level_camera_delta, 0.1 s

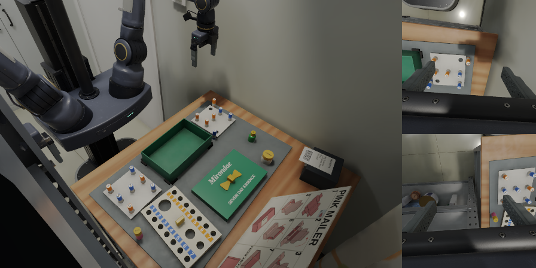R -383 511 320, 0 100 0, 65 0 76, 110. L 31 542 907, 0 100 0, 65 0 76, 110. Base. Camera 784, 2 75 67, 100 -3 0

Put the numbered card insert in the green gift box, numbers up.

R498499502500500500500 L499500502500500500500 B509504507
